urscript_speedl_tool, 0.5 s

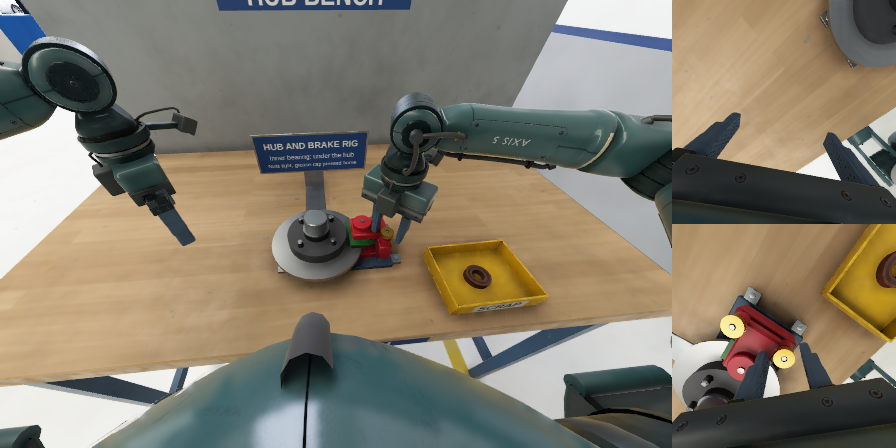R 103 328 298, 0 100 1, 80 0 -60, 41. L -278 271 277, 0 100 0, 65 0 -76, 110. Base. Head -5 46. Camera 413, 0 72 69, 100 0 0

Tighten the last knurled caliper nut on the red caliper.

speedl(in_tool([-0.001, 0.000, 0.000, 0.01, 0.00, -2.09]), a=5) # right
rq_move(160) # right
speedl(in_tool([0.000, 0.000, 0.000, 0.00, 0.00, 0.00]), a=5) # left
rq_move(1) # left
set_base([0.000, 0.000, 0.000])
set_head([0.00, 0.00])
